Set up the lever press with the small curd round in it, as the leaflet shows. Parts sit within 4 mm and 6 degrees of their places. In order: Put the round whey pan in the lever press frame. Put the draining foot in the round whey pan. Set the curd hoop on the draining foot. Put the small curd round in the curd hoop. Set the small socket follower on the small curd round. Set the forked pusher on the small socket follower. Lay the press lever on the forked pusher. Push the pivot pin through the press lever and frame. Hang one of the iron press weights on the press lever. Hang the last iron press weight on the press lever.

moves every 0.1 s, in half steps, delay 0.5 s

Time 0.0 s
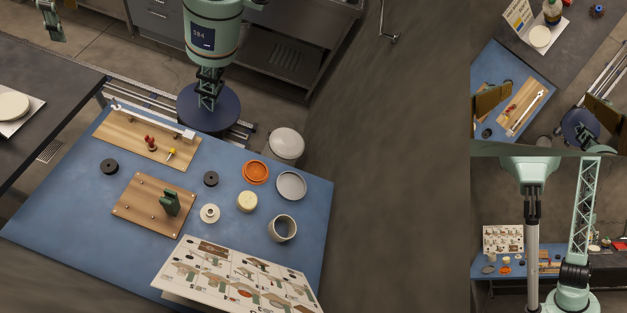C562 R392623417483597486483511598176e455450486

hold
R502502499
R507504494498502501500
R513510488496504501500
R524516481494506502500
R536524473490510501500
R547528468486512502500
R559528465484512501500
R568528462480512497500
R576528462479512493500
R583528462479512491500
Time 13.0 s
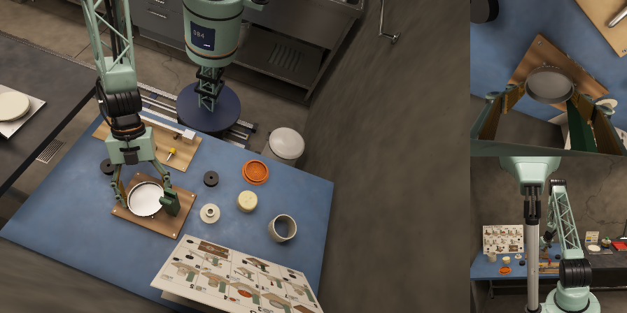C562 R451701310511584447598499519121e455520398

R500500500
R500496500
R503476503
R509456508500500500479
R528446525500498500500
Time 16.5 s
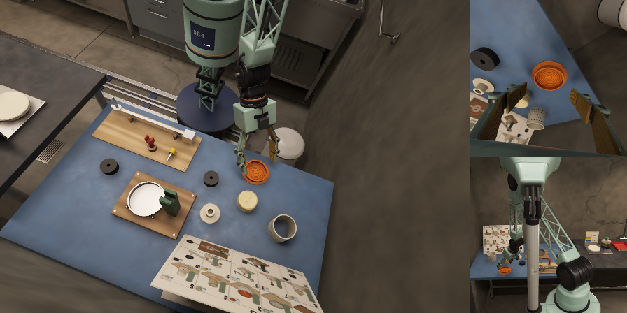C562 R549695346523586454590500544116e525506404

hold
R500500500
R500500500501500502467
hold
R500498500500500500500
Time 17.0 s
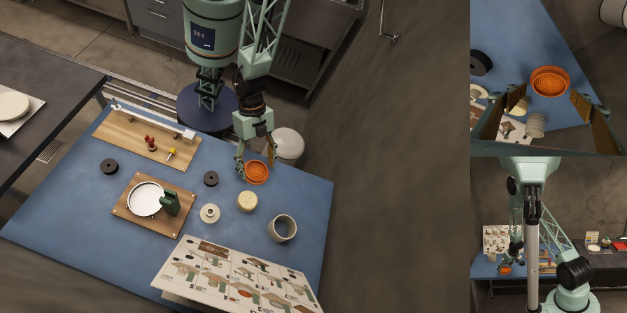C562 R549703344523586454590499544116e526513399

hold
hold
hold
hold
hold
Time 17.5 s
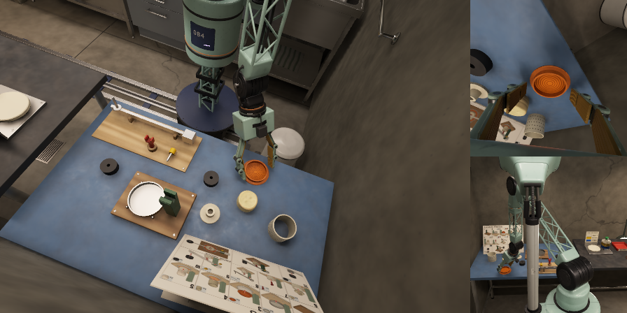C562 R549703344522586454590500544113e527513399

hold
R500500500500500500490
hold
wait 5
R498482499
R489462497
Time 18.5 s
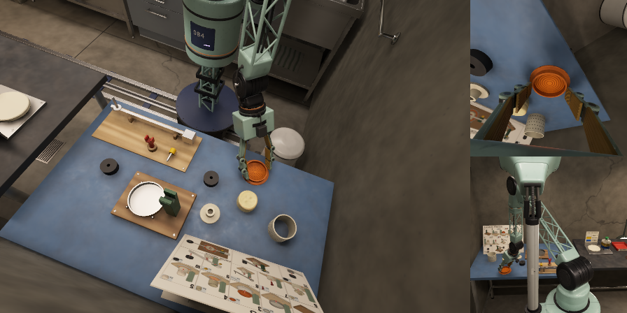C562 R549703344523586454590500544090e526513399

R463446494500502500500
R438448488500506500500
R414458483502508499500
R402466478500510500500
R395476476500512500500
R395480474500512500500
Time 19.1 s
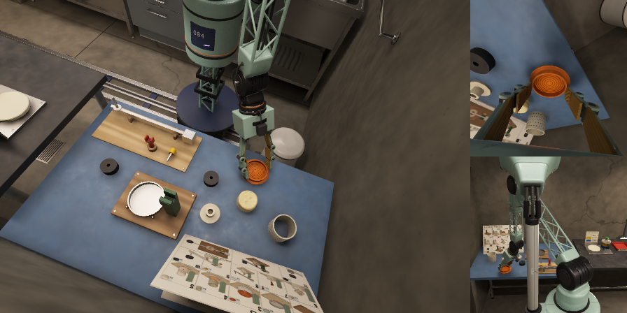C562 R549699344523586453590500544090e525510401

R395482474501512502500
R393484474499514502500
R395486480499514502500
R394488485499514502500
R392488487501514502500
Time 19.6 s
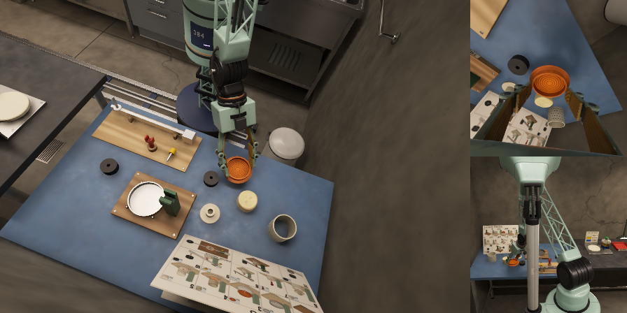C562 R527689339520586452593499537090e508501405

R390488488501514502500
R390490486501514502500
R393490481499514502500
R394490472499514502500
R400492462499512502500
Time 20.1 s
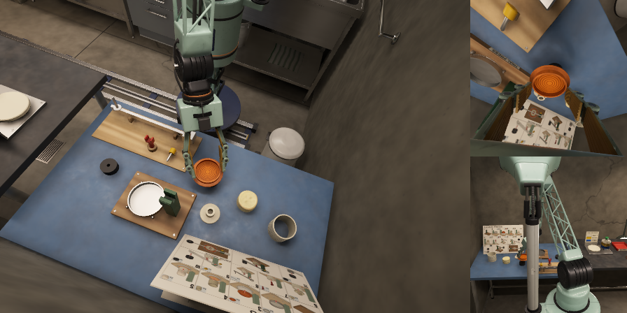C562 R502685334515586451596499528090e488498407

R409498445499512502500
R421504429499512502500
R441516425499510502500
R462526432499508502500
R481532454497506503500
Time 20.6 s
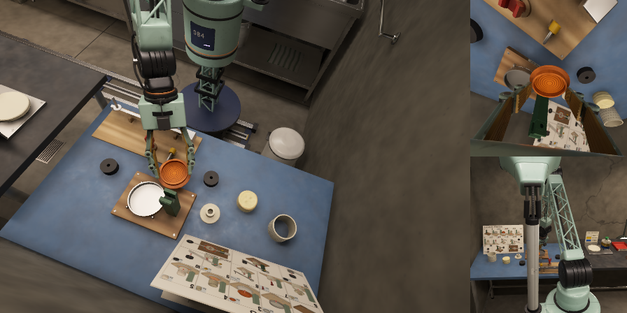C562 R473683330510586450599499517090e470498410

R492530473
R500516492
hold
hold
R502500499
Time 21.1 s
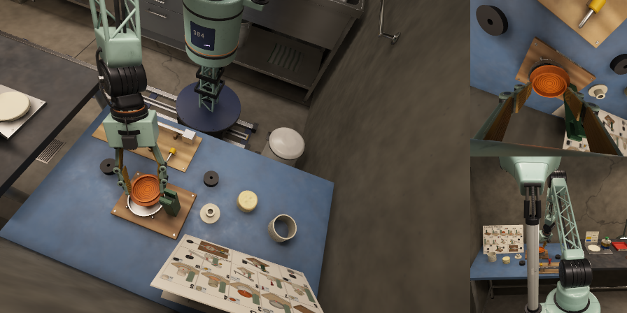C562 R453685315505586450600499508090e461506406

R502502499
R502502499
R502502499
R502502499
hold
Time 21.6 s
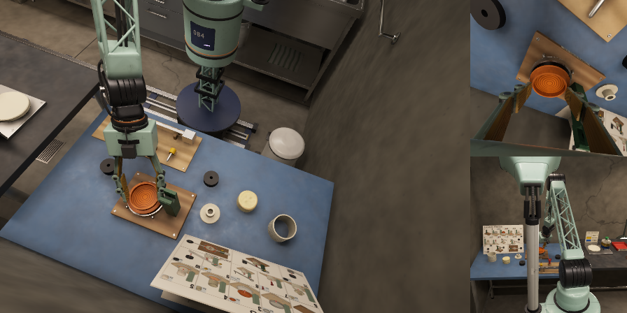C562 R451689311503586448600500506090e461510403

hold
hold
R500502500
R499506502
R499510502
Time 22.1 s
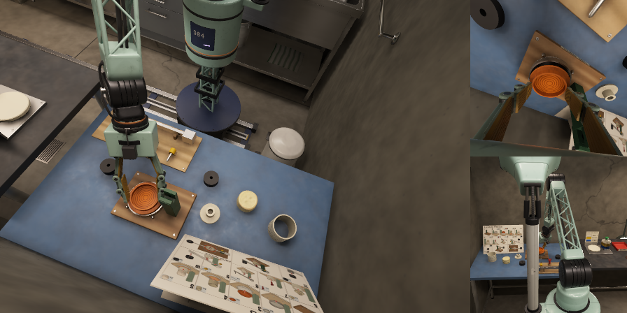C562 R451690310503586449600500506090e461511402

R499510502
R501510502
R501510502
R500510500
R500510500
R500510500
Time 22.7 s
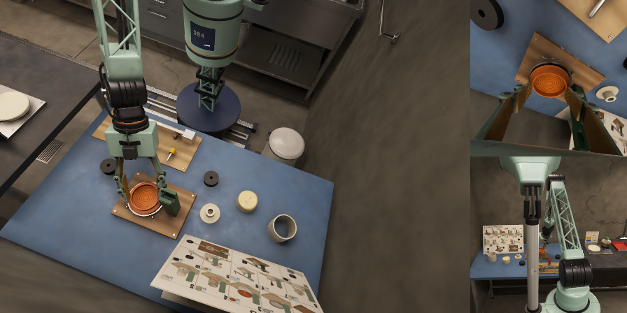C562 R451691311503586448600500506090e461511402

R498508501
R498506501
hold
hold
R500500500
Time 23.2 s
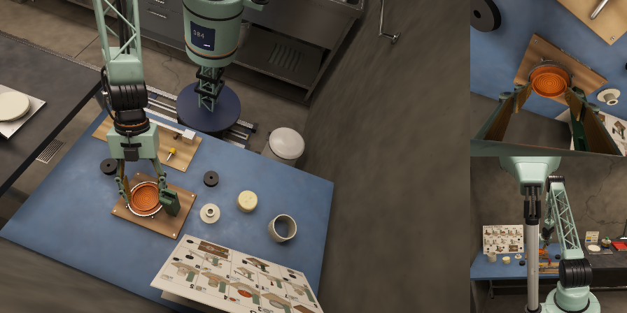C562 R451694311503586449600500506090e461513401

hold
hold
hold
R500498500
R498498501
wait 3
R500500500500500500515
hold
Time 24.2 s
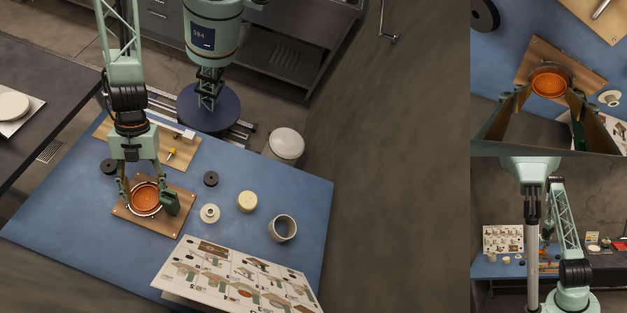C562 R451695311503586449600500506090e460515400

hold
hold
hold
hold
R501490504
R503470510
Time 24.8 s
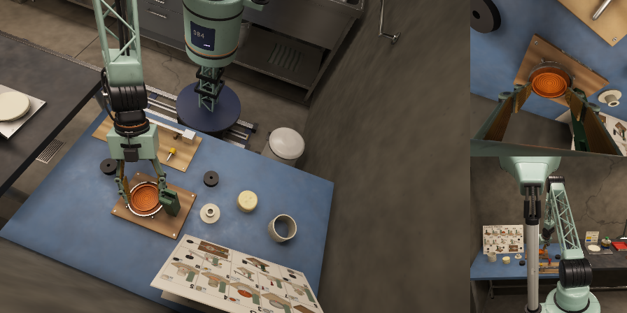C562 R451695311503586449600500506097e460514400

R513456530500498500500
R529458558500494500503
R549470571500490500500
R572480569499488498500
R593488548499486498500
R607494524501484498500
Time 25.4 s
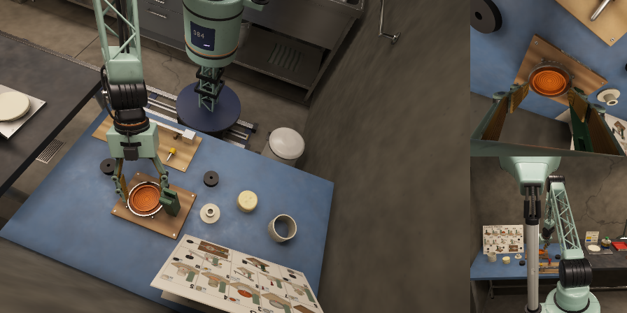C562 R451693312503586448600500506106e460512402

R613492497502484499500
R615490482501484498500
R613490472501482498500
R607492465499482498500
R607490459499482498500
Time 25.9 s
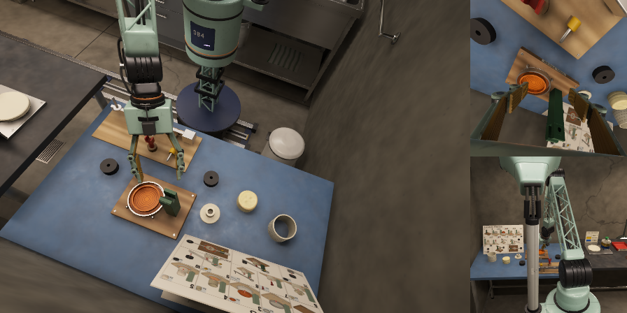C562 R465685327507585447599500514109e467501408

R607490459499482496500
R606488457497482497500
R604490458497484497500
R604490458498484499500
R604488458498484499500
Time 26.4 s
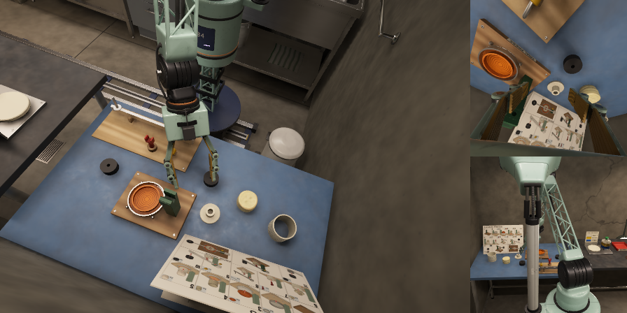C562 R494682322514585449596500528109e485500406

R606490457497484497500
R604490458497484497500
R604494456497484497500
R606496455497484497500
R603504454497486497500
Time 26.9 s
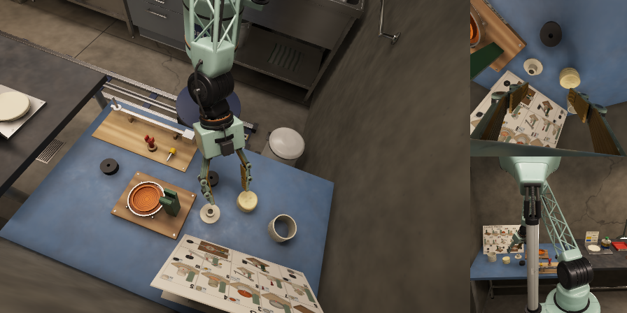C562 R521679311522585451591500541109e501502404

R595514454498488499500
R578524461497492497500
R552532471497494497500
R526528482
R508514491
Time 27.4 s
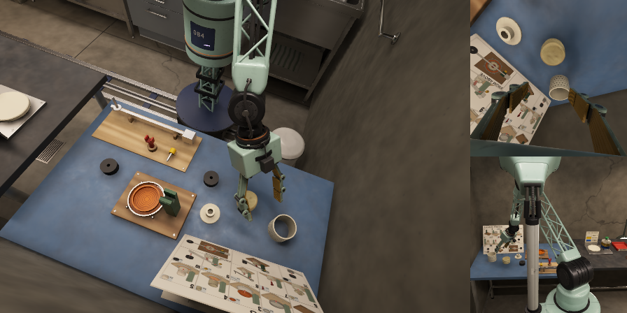C562 R546677301528584454585500553109e515507402

hold
hold
R499500498
R499504498
R500518494
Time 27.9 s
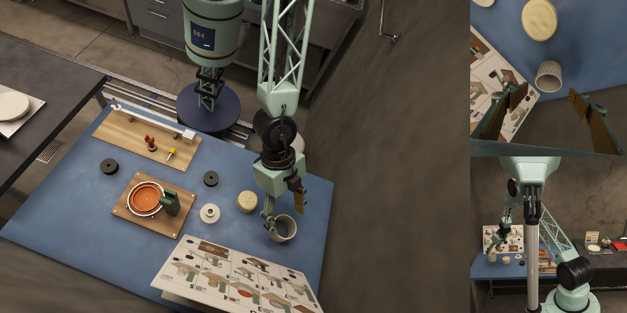C562 R566683292532584456580500560109e525517397

R502536491
R503552489
R503558489
R504546491
R503534495
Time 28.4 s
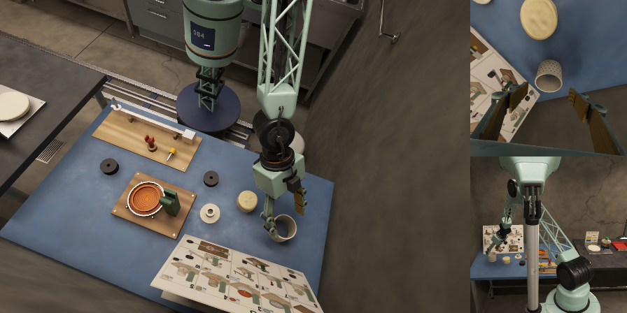C562 R567684291533583455580500560108e525518396

R501514498
hold
hold
R500498500500500500464
hold
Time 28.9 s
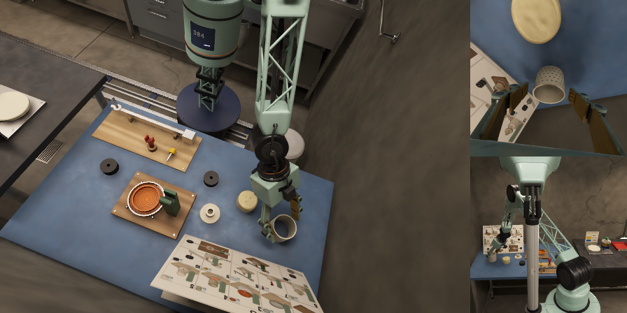C562 R567697289533583456580500560109e526528391

hold
hold
hold
hold
hold
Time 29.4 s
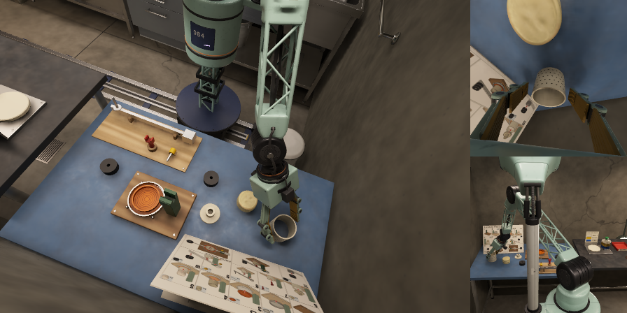C562 R567698289533583455580500560107e526530390

hold
R498480501
R491458505500502500500
R468438518502506499500
R446432528502510501500
R425440536502512499500
R414450541502514499500
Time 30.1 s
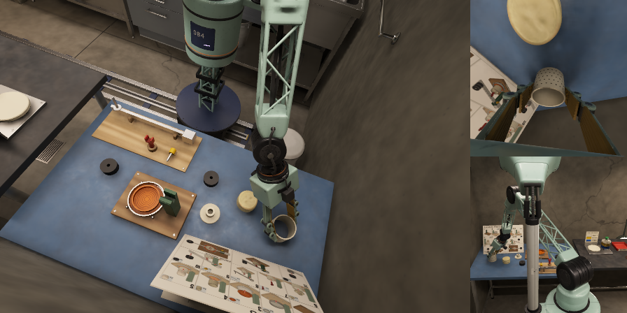C562 R567698288533583455580500560080e526530390

R406466543500514500500
R402476544502516501500
R399490541502516501500
R397500540504518501500
R397506540502518501500
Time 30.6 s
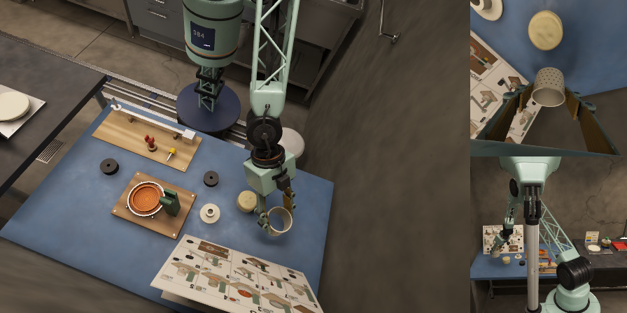C562 R557684293530583453584500554080e520515397

R397506540501518502500
R397506540501520504500
R397502542503520503500
R400496543502520501500
R398490544502520501500
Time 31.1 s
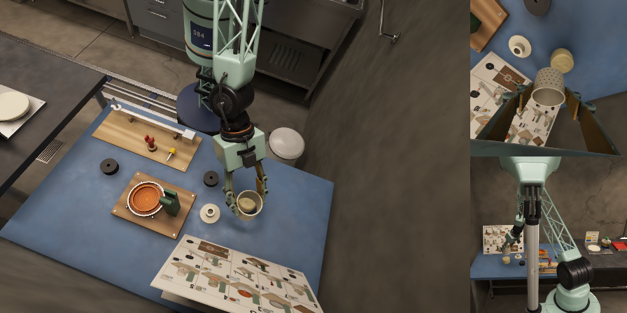C562 R535678303525583449590499543080e507504403

R397490542501520502500
R399488539501520502500
R395488534502520501500
R394488528503518503500
R392490516503518503500
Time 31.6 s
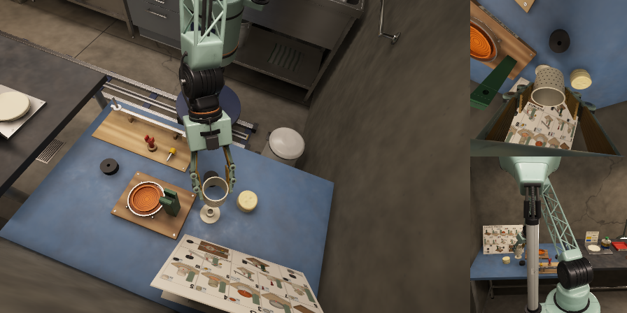C562 R505678314515583446597499526080e493500406

R394494499501518502500
R397504473501518502500
R407514452501516502500
R429530441501514502500
R451538445497512503500
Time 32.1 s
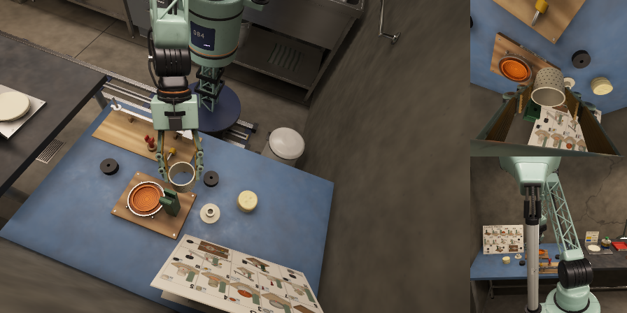C562 R481676324507583444599499511080e479494411

R474538462
R490534478497504503500
R498520492
hold
hold
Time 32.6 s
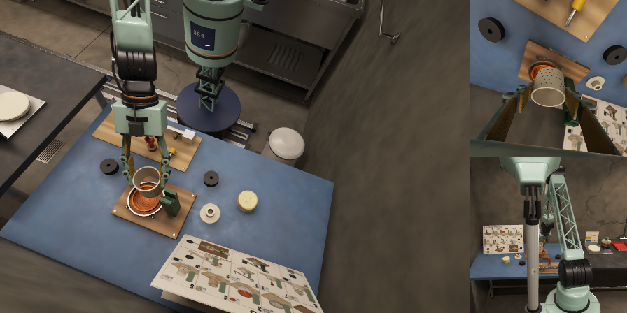C562 R454678318499584446600498496080e466499410

hold
hold
R500504500
R500508500
R499510498
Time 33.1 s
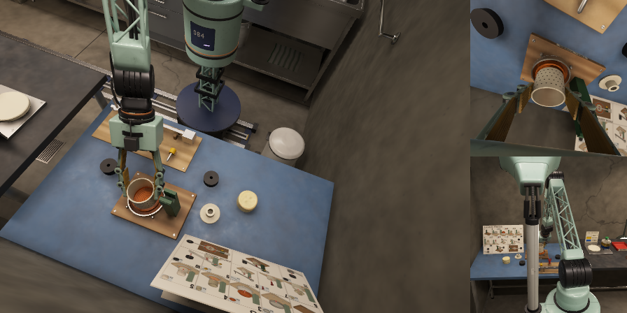C562 R451685312496583445600500493080e465506404

R500510500
R500510500
R500510500
R500510500
R500508500
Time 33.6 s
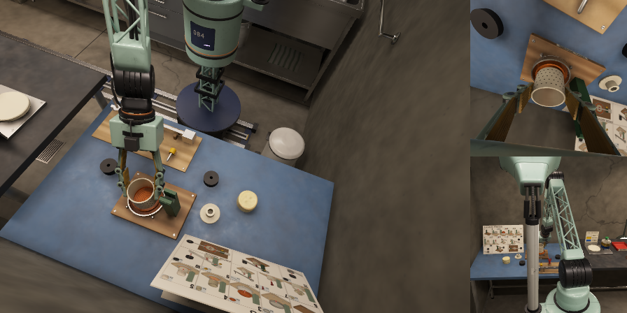C562 R451685312496583445600500493080e465507404

R499508498
R500508500
R502508499
R502508499
R500506500
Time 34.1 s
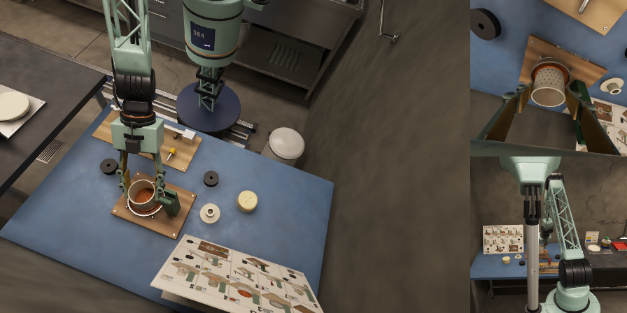C562 R451689312496583445600500493080e464509403

hold
hold
hold
R500500500500500500516
hold
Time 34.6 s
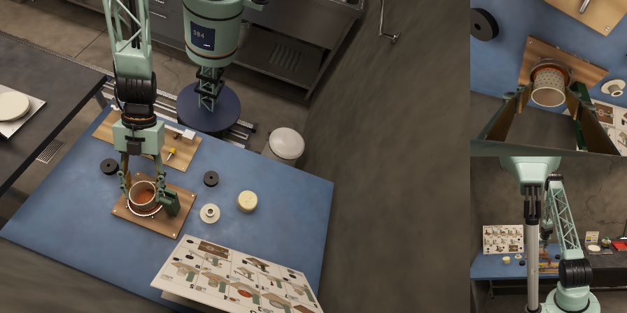C562 R451691312496583445600500493080e464511401

hold
hold
R500496500
R500474500
R501448504
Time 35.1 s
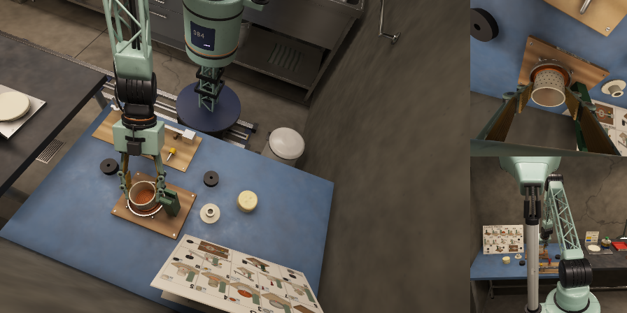C562 R451691312496583444600500493086e464511401

R503422518500498500500
R508414535500496500500
R526424549500494500500
R552442550500494500500
R581468535500492500500
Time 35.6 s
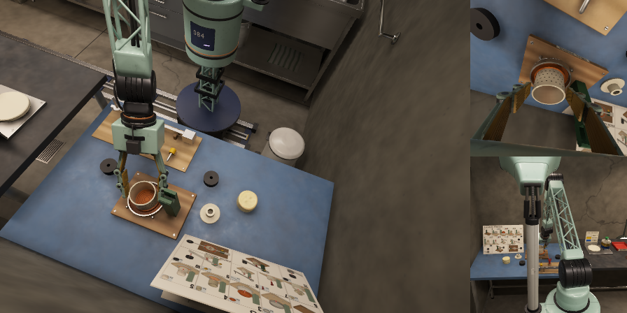C562 R451688312496583444600500493097e464510402

R602482521502492499500
R612496508502490499500
R616504500502490499500
R617508494499490498500
R616510490499490498500
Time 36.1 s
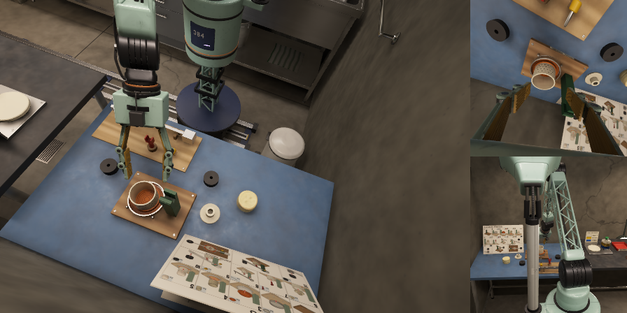C562 R458669322498582443600500497097e469492415

R613512487499488498500
R612512485499488498500
R614516484499490498500
R613518487499490498500
R611524487498490499500
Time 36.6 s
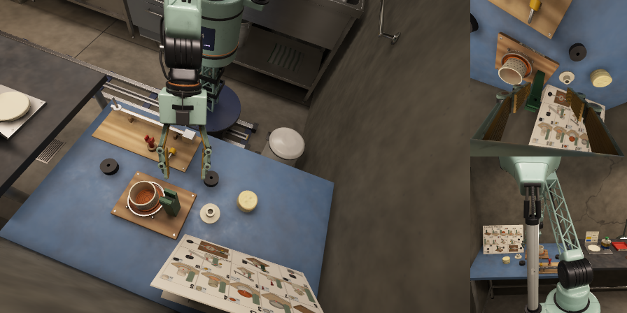C562 R484669323501582443600501503097e487489415

R606530486497490497500
R600544486498490499500
R585556484499492498500
R558556484
R528548488
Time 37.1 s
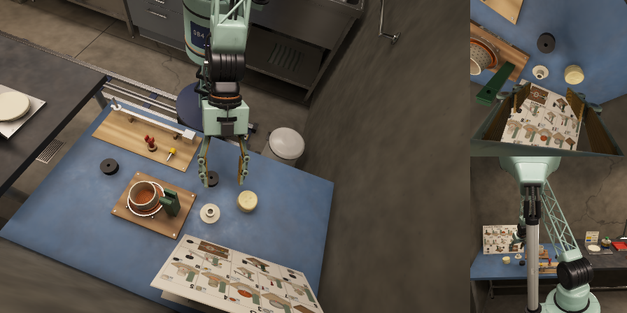C562 R517673319507582444599501513097e505493411

R509526493498498499500
R499510498
R498500501499498498500
hold
hold
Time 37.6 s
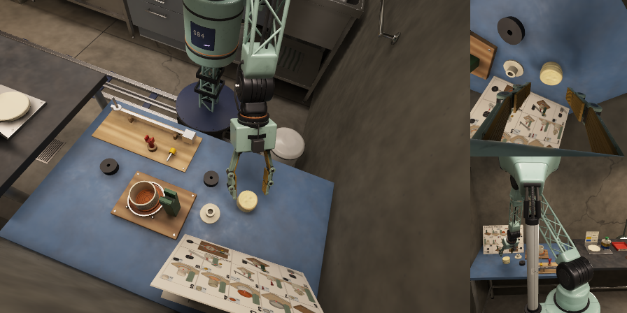C562 R538685315510582444598501518097e521504405

R499512498
R499524496
R498536494
R500534494
R500528494
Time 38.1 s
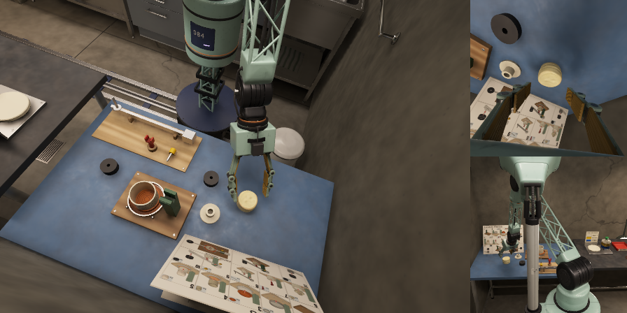C562 R539687314511582443598500519097e522507402

R501520496
R500508500
hold
hold
R500500500500500500471
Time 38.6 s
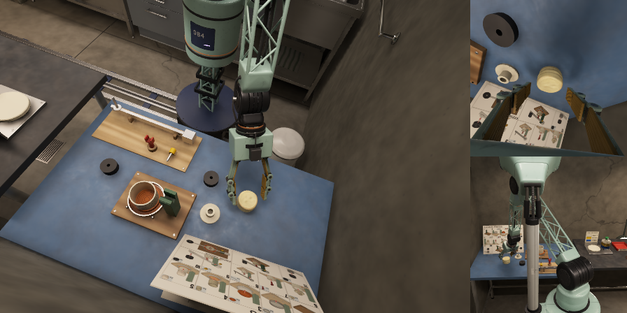C562 R538693313511582443598500519097e522513399

hold
hold
hold
hold
hold
hold
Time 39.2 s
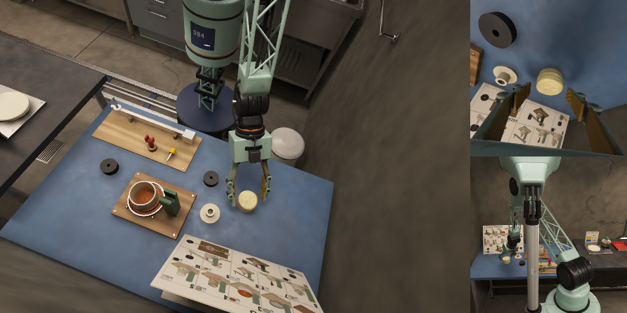C562 R538696313511582443598500519097e522515397

R500500500500500500497
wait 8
R496480501
R488458501
R464438506500504500500
R438434509500508500500
R416438513500510500500
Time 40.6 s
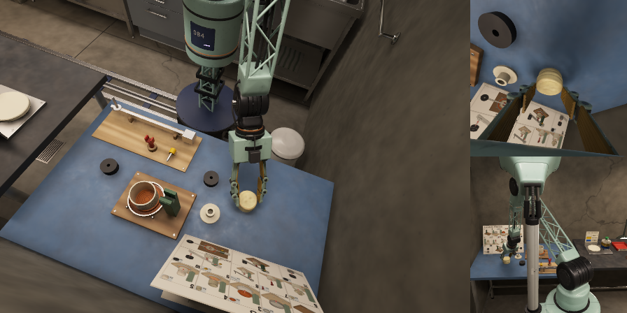C562 R538696313511582443598500519070e522515397

R407444516500510500500
R402450515500512500500
R400454514500514500500
R400456514501514502500
R400456514501516502500
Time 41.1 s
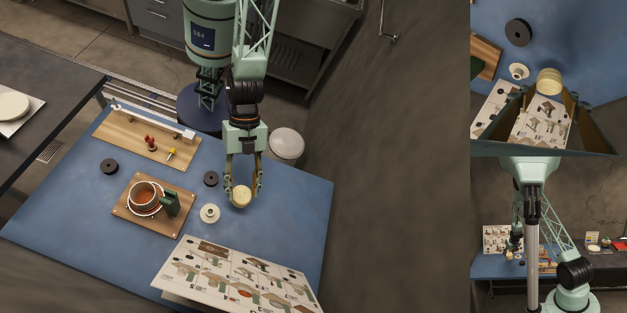C562 R529684314509581443599500515070e517506403

R399458516501516502500
R400460520501516502500
R398464521501514502500
R397466517501514502500
R393474510501516502500
